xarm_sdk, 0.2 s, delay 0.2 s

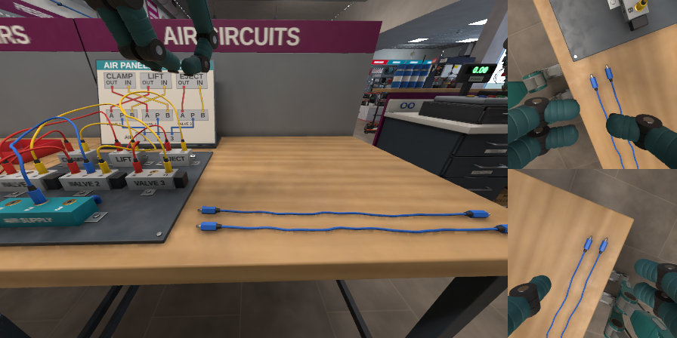R 430 -391 1071, 1 -10 -99, -90 -43 4, 73, tips 0 -45 145, 12 44 147, -12 45 147. L 413 85 1071, -1 10 -100, 93 -37 -4, 20, tips 0 19 130, 12 -18 130, -12 -18 130. Base. Head 0 26. Camera 199 1 1058, 90 0 -43, 0 -100 0
right.set_servo_cartesian([430.3, -390.5, 1071.5, 177.7, -5.5, -64.2])
right.set_gripper_position(490)
right.move_thumb(0.0, -45.3, 145.3)
right.move_index(11.5, 44.5, 146.7)
right.move_middle(-11.5, 44.6, 146.9)
left.set_servo_cartesian([413.3, 85.5, 1071.0, -177.6, -5.0, 67.9])
left.set_gripper_position(136)
left.move_thumb(0.0, 19.4, 129.6)
left.move_index(11.5, -17.7, 130.4)
left.move_middle(-11.5, -18.2, 130.3)
base.move(0.0, 0.0, 0.0)
head.move(0.1, 25.8)

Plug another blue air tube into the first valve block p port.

right.set_servo_cartesian([431.2, -390.9, 1070.4, 177.6, -5.5, -64.2])
right.set_gripper_position(487)
right.move_thumb(0.0, -45.4, 145.2)
right.move_index(11.5, 44.4, 146.8)
right.move_middle(-11.5, 44.5, 146.9)
left.set_servo_cartesian([414.2, 84.9, 1070.3, -177.6, -5.0, 67.9])
left.set_gripper_position(137)
left.move_thumb(0.0, 19.3, 129.6)
left.move_index(11.5, -17.8, 130.3)
left.move_middle(-11.5, -18.1, 130.4)
base.move(-9.2, 13.7, -3.9)
